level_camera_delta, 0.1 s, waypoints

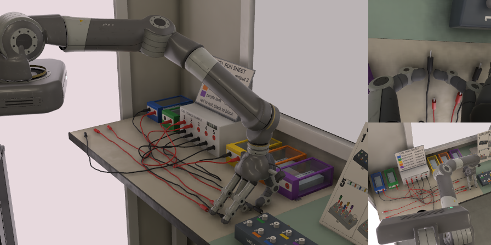R 187 806 1384, -4 100 -2, -84 -4 -55, 14, tips 0 -20 158, 30 125 157, 0 17 160, -30 122 159. Base. Camera 1590, -1 36 93, 100 1 0

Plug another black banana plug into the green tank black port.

R499501499500500500499t500502500i500500500m500497500r500504497 B500500500
